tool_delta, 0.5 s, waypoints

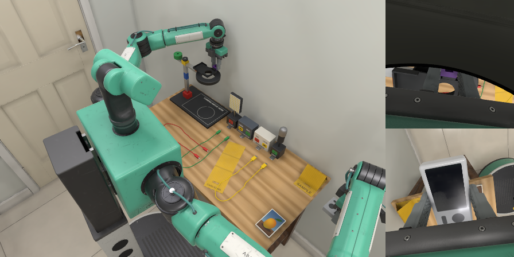R 437 852 408, 0 100 0, -81 0 -58, 57. L 86 851 1236, 0 100 1, 65 1 -76, 25. Base. Camera 1158, -3 73 68, 100 4 0

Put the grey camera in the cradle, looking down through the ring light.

R499500499500500500490 L500498509501500500475 B500500500
